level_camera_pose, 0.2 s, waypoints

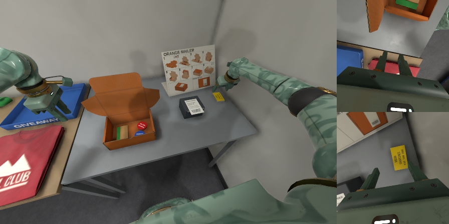R 334 454 583, 0 93 36, 99 -5 13, 79. L -420 353 289, -2 100 0, 25 0 -97, 30. Base. Head -16 49. Camera 547, 0 76 65, 100 0 0
R584613396500593536599495513079 L395588322498600500525500403030 B500500500 E500500

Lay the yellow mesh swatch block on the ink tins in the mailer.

R588623401500593537599495513079
